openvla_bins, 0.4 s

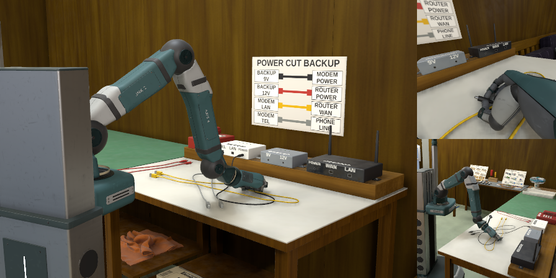R 157 175 1624, 15 50 85, 99 -2 -17, 0, tips 17 35 105, 19 56 108, 7 45 64. Base. Camera 453, -1 -98 -17

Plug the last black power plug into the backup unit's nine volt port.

128 122 126 128 128 128 0 128 129 128 128 128 128 128 128 127 128 128 128
